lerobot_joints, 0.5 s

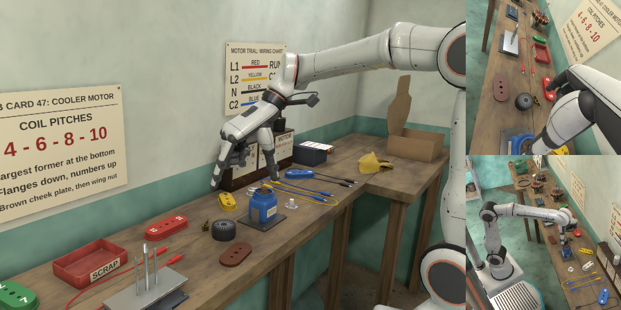R joints 37 1 102 13 85 -112, 512 -172 134, -1 -1 -100, 76 65 -1, 100, tips 21 -16 175, 22 148 176, 9 62 107, -14 57 94, -30 55 85. Torso joints 307. Camera 267 637 448, 31 -91 -29, -94 -33 2
{"j1.pos": 36.7, "j2.pos": 1.1, "j3.pos": 101.7, "j4.pos": 12.5, "j5.pos": 85.2, "j6.pos": -112.1, "grip.pos": 73, "thumb_x.pos": 21.2, "thumb_y.pos": -15.7, "thumb_z.pos": 175.2, "index_x.pos": 21.5, "index_y.pos": 147.9, "index_z.pos": 176.1, "middle_x.pos": 8.9, "middle_y.pos": 62.4, "middle_z.pos": 106.9, "ring_x.pos": -14.0, "ring_y.pos": 56.6, "ring_z.pos": 93.7, "little_x.pos": -29.9, "little_y.pos": 55.1, "little_z.pos": 84.7, "t1.pos": 306.5}

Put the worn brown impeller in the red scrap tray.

{"j1.pos": 41.7, "j2.pos": -4.0, "j3.pos": 108.5, "j4.pos": 18.9, "j5.pos": 75.3, "j6.pos": -102.7, "grip.pos": 52, "thumb_x.pos": 21.5, "thumb_y.pos": 3.4, "thumb_z.pos": 176.8, "index_x.pos": 21.6, "index_y.pos": 125.1, "index_z.pos": 178.1, "middle_x.pos": 9.1, "middle_y.pos": 62.3, "middle_z.pos": 105.8, "ring_x.pos": -14.1, "ring_y.pos": 56.5, "ring_z.pos": 93.0, "little_x.pos": -30.0, "little_y.pos": 55.8, "little_z.pos": 83.9, "t1.pos": 306.5}
